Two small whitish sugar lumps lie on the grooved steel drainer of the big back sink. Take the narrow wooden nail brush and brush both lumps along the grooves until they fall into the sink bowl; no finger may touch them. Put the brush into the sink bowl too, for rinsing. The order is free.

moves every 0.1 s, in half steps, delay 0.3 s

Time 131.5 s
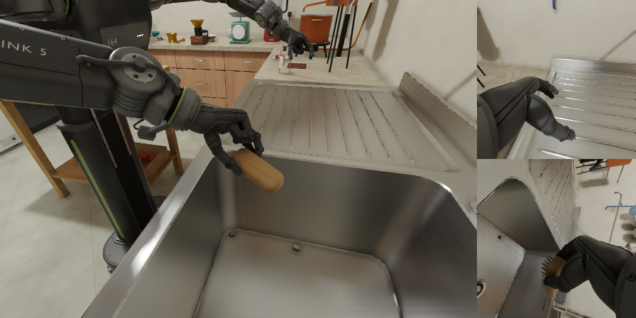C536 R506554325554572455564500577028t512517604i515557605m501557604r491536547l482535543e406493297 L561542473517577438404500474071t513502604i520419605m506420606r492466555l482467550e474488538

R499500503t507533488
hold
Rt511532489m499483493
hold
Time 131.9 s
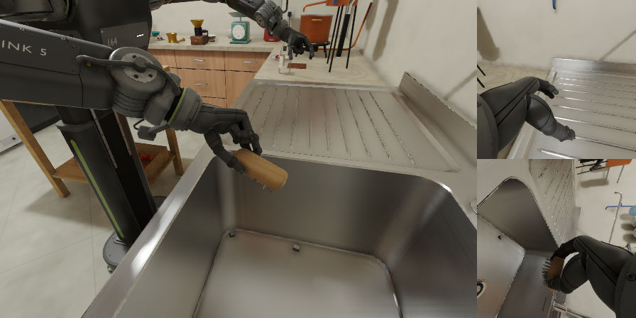C536 R506554325554572455564500577028t504517604i520555605m507560605r491536547l482535543e406493297 L561542473517577438404500474071t513502604i520419605m506420606r492466555l482467550e474488538

hold
R503512501501506504500t510533488m499484494
R508526504501510510500
R517550507503518516500
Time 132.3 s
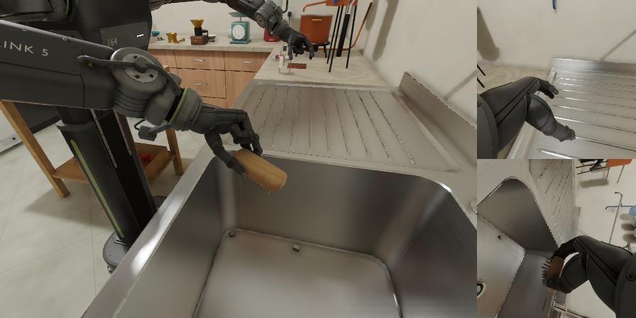C536 R506554325554572455564500577028t508517604i520555605m507559605r491536547l482535543e406493297 L561542473517577438404500474071t513502604i520419605m506420606r492466555l482467550e474488538

R524568508504524524500t507536486i497481493m498484494
R531586510506530528500t506540483i497479492m498482493e598516520
R534594511507532532500t507543479i497477490m498480491e607516528
R534596511507534532500t507545478i497476490
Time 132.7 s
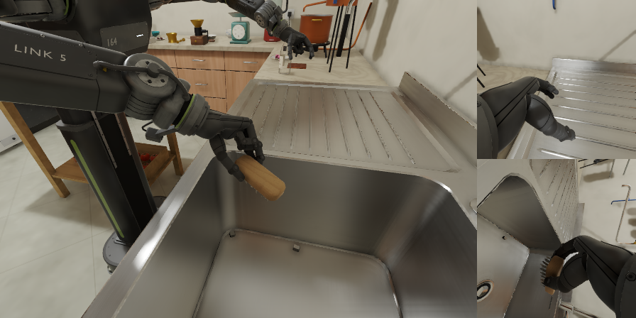C536 R508559326547575453568503573029t512516604i520556605m507558605r491536547l482535543e410494297 L561542473517577438404500474071t513502604i520419605m506420606r492466555l482467550e474488538

R534598511506534534500
R533602510506534534500i493476489
R533606510506534534500
R528616507507534532500
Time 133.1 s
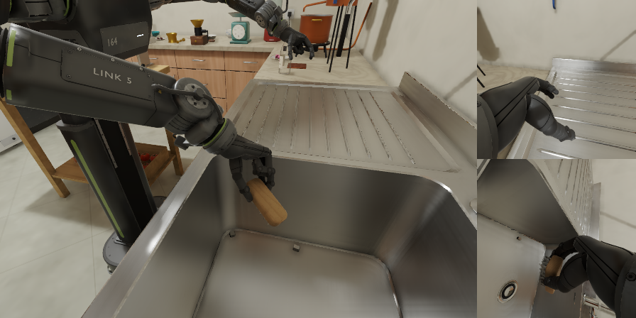C536 R513574327525583450578513561028t512516604i521556605m507558605r491536547l482535543e425497301 L561542473517577438404500474071t513502604i520419605m506420606r492466555l482467550e474488538

R525624506507532532500e594558575
R517632505506532530500e586568582
R511634502506530528500t509545477i492476489
R507632502504526524500
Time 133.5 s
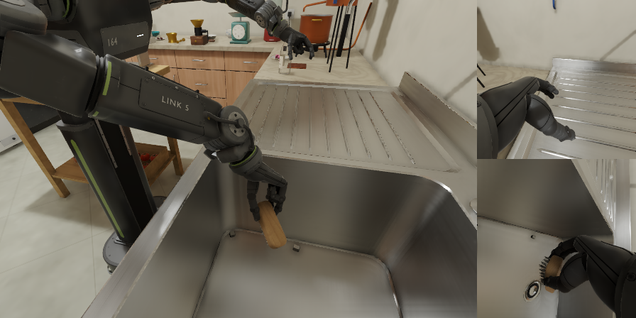C536 R517589328503587450584524548028t512516604i524555605m508558605r491536547l482535543e441503309 L561542473517577438404500474071t513502604i520419605m506420606r492466555l482467550e474488538

R502622499503522520500
R500602500503516514500t509545477i496476489
R498580501
R498558501
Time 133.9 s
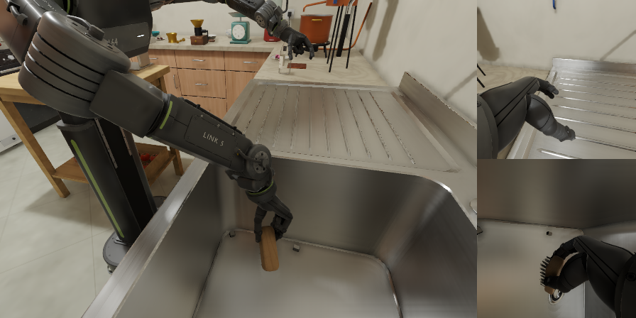C536 R519613328479587455586539534028t513516604i520556605m507558605r491536547l482535543e454514322 L561542473517577438404500474071t513502604i520419605m506420606r492466555l482467550e473488538

R497544499
R497538499
R497534499
R497524499
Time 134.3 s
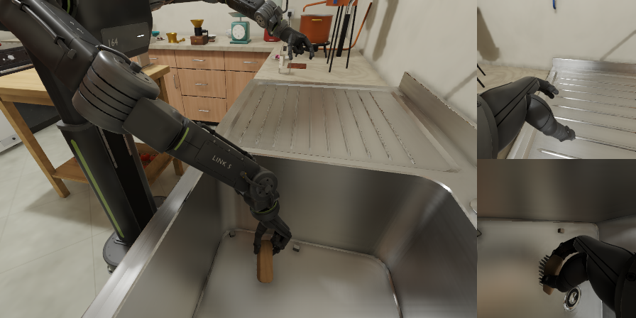C536 R519626329472586458586543529028t517516604i523556605m507557605r491536547l482535543e457526333 L561542473517577438404500474071t513502604i520419605m506420606r492466555l482467550e473488538

R498512501500500500500
Rt503545478i494475489
hold
hold
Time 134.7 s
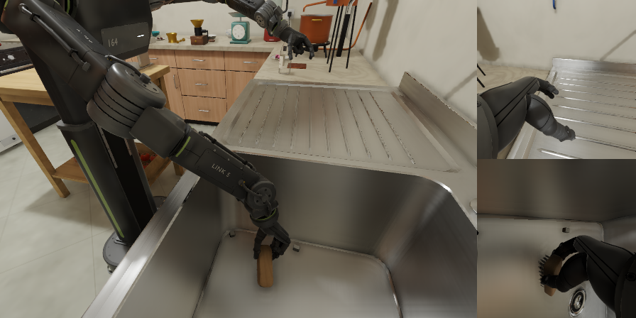C536 R519630329472586458586542529028t517516604i523556605m507557605r491536547l482535543e457531338 L561542473517577438404500474071t513502604i520419605m506420606r492466555l482467550e473488538

Rt502545477i500476490
Rt499543480i501478492m499484494
Rt497536486i502483494m500489496
R496496499t495534488
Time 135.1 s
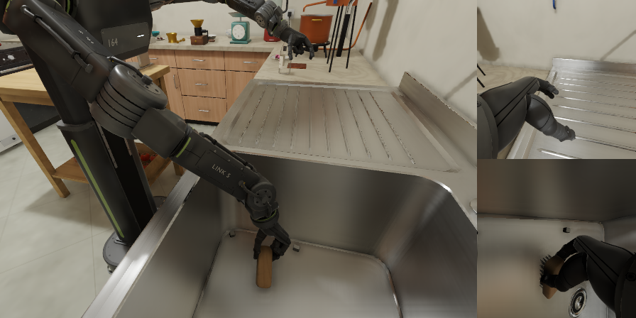C536 R519631329472586458586543529027t519516604i516556605m505556604r491536547l482535543e457532339 L561542473517577438404500474071t513502604i520419605m506420606r492466555l482467550e473488538

hold
Rt496534488
R496498499
hold
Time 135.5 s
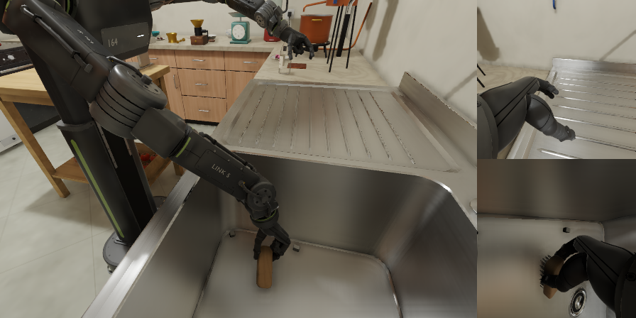C536 R519631329472586458586543529028t517516605i518557605m506557605r491536547l482535543e457532339 L561542473517577438404500474071t513502604i520419605m506420606r492466555l482467550e473488538

Rt502536486i500482494m499485495
Rt504540483i499480492m499483493
Rt505543480i499478491m499481492
Rt502524494i499488497m499490497
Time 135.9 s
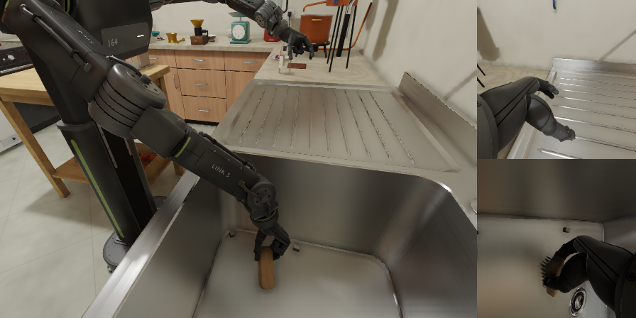C536 R519631329472586457586543529029t512516604i518556605m506558605r491536547l482535543e457532339 L561542473517577438404500474071t513502604i520419605m506420606r492466555l482467550e473488538

Rt500499500i499500500m499500500
Ri498502500m499501500
Rt501499500i499502500m500501500
Rt500499500i499502500m500502500
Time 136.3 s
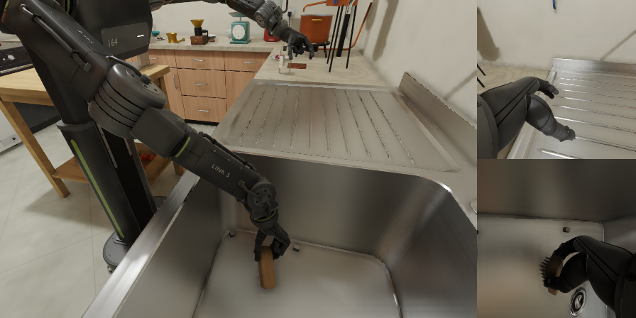C536 R519631329472586457586543529029t511516604i521556605m507559605r491536547l482535543e457532339 L561542473517577438404500474071t513502604i520419605m506420606r492466555l482467550e473488538

Rt500498500i499503500m500503500
Rt501494500i500509500m499509500r500500502l500499503
Rt501491500i501513500m499513500r500499503
Rt501490500i501515500m499514500r500498506l501498505
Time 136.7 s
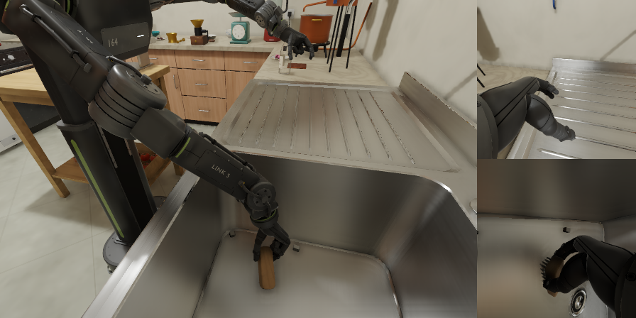C536 R519631329472586458586543529035t511513605i519559605m506561605r491536547l482535543e457532339 L561542473517577438404500474071t513502604i520419605m506420606r492466555l482467550e473488538

Ri501510500m500508500l500500503
Rt500497500r500500503
Rr500500502l500500501
Rl500500501
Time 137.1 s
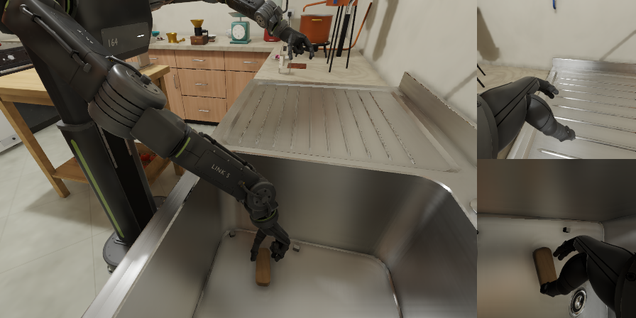C536 R519631329472586458586543529058t512504605i519574606m505575605r491534551l482534547e457532338 L561542473517577438404500474071t513502604i520419605m506420606r492466555l482467550e473488538

Rr500500502
R497488499l500500501
R497470499
R497446499e502448457
R496424501499498498500e501428442
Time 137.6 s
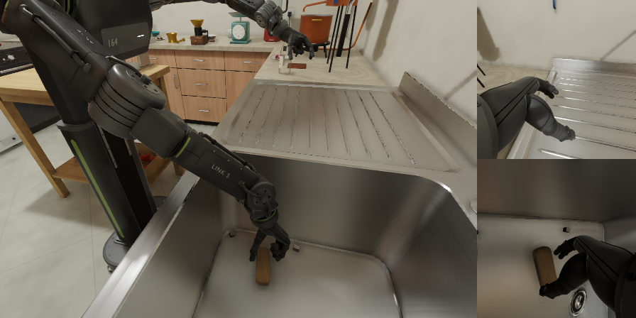C536 R519631329472586458586543529062t512502605i520576606m506576605r491534554l481534548e457532338 L561542473517577438404500474071t513502604i520419605m506420606r492466555l482467550e473488538

R492404501498494494500
R486384503498488488500
R482366504495482480500l501499500
R480354505494478477500
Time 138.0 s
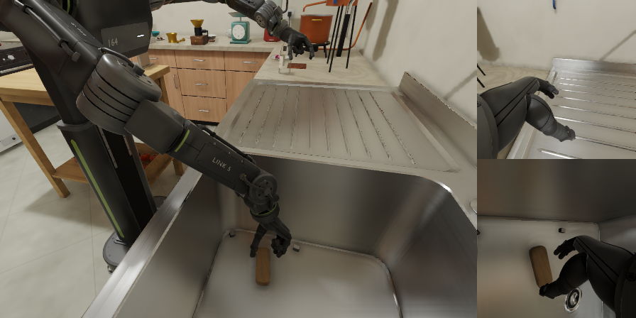C536 R519625329472586457586542529062t512502605i520576606m506576605r491534555l481534549e457526333 L561542473517577438404500474071t513502604i520419605m506420606r492466555l482467550e473488538

R479348505493474473500
R479346507493472473500l500500501e429414425
R475346509494470470500e424422434
R472346510494470470500e417426440
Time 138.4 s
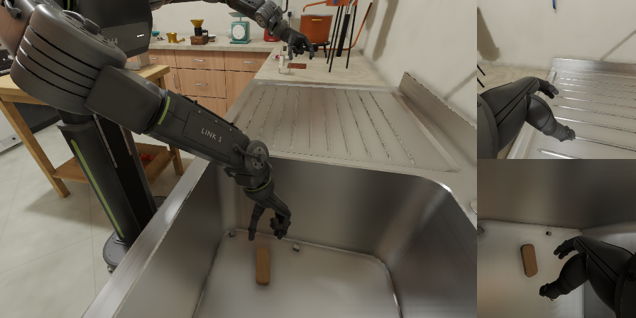C536 R518606329483587453586536535062t512502605i520576606m506576605r491534555l482533549e452510319 L561542473517577438404500474071t513502604i520419605m506420606r492466555l482467550e473488538

R462348511491470469500
R454352514491468467500
R445358517490468465500
R439364519490466465500
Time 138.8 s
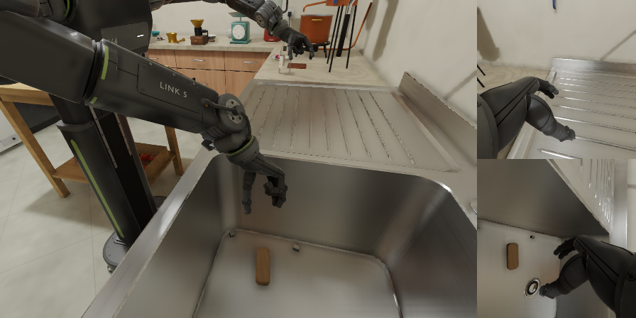C536 R515585330502586449585525546062t512502605i520576606m506576605r491534555l482533550e440498307 L561542473517577438404500474071t513502604i520419605m506420606r492466555l482467550e473488538

R441382519491470469500
R448406516493474475500
R462434513494482483500
hold
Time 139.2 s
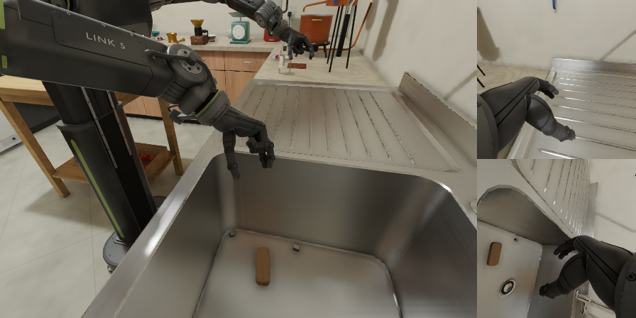C536 R508559332529580447578512561062t512502605i520576606m506576605r491534555l482533550e422491300 L561542473517577438404500474071t513502604i520419605m506420606r492466555l482467550e473488538

R491482503
hold
hold
hold
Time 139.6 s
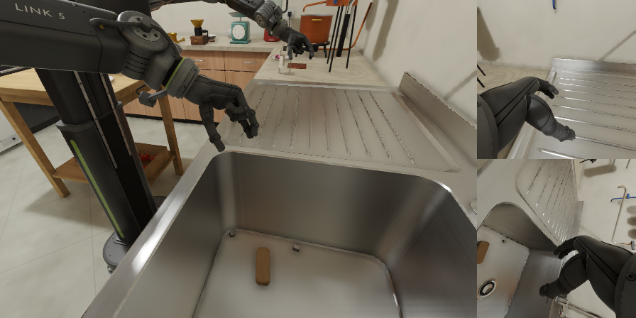C536 R502547335544574449572506569062t512502605i520576606m506576605r491534555l482533550e410490297 L561542473517577438404500474071t513502604i520419605m506420606r492466555l482467550e474488538

hold
hold
hold
hold
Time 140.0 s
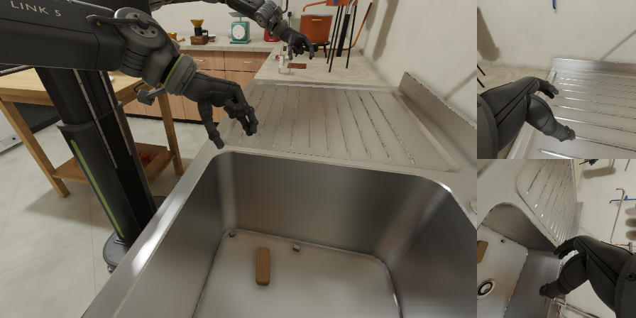C536 R502546335544573449571506570062t512502605i520576606m506576605r491534555l482533550e409490297 L561542473517577438404500474071t513502604i520419605m506420606r492466555l482467550e474488538

hold
hold
hold
hold
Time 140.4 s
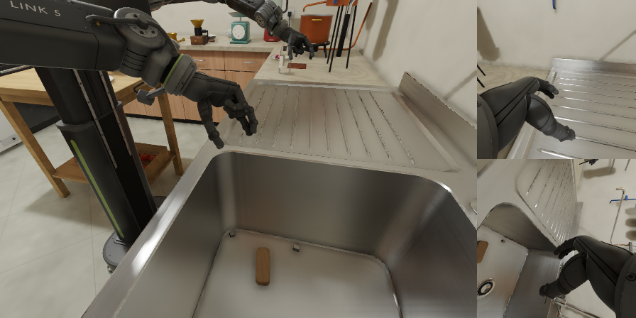C536 R502546335544573449571506570062t512502605i520576606m506576605r491534555l482533550e409490297 L561542473517577438404500474071t513502604i520419605m506420606r492466555l482467550e474488538

hold
hold
hold
hold
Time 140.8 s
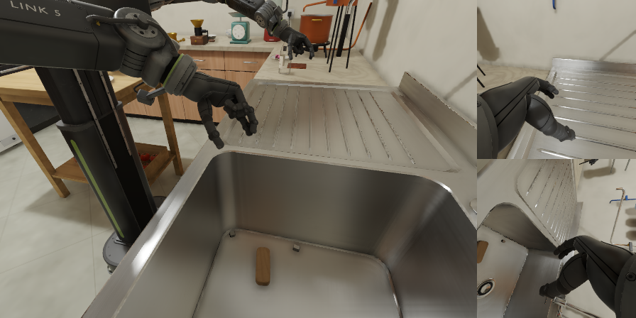C536 R502546335544574449571506570062t512502605i520576606m506576605r491534555l482533550e409490297 L561542473517577438404500474071t513502604i520419605m506420606r492466555l482467550e474488538

done
